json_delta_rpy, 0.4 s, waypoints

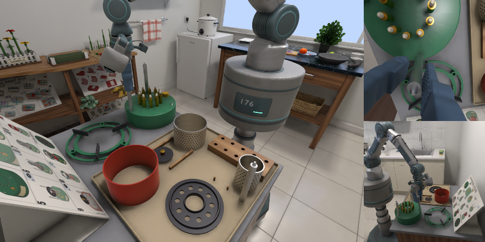R 434 -420 174, -1 -1 -100, 72 69 -1, 25. Base. Camera 917 19 454, -75 -35 -56, -43 90 2

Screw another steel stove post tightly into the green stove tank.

{"arm": {"position": {"x": -10.1, "y": 2.9, "z": 0.3}, "rotation": {"roll": 0.6, "pitch": -0.1, "yaw": 55.3}}, "base": {"forward": 0.0, "left": -0.1, "turn_left": 0.0}}
